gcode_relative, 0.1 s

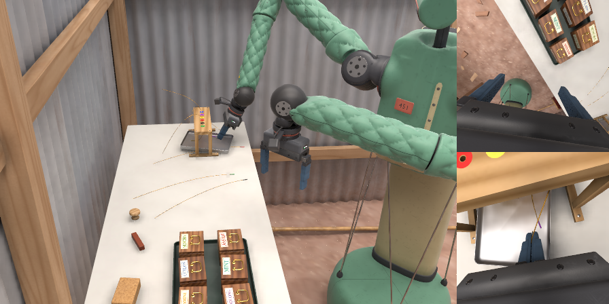R 319 -739 821, 34 -34 -88, -71 -71 0, 0. L 782 -115 1093, 0 0 -100, 0 -100 0, 110. Camera 1665 442 1740, -67 -56 -49, -65 76 0

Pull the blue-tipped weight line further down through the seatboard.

T1 G91 G1 X-0.5 Y0.5 Z-0.5 A-2.9 B-2.9 C0.0 S0.0
T2 G91 G1 X0.3 Y-0.1 Z-0.3
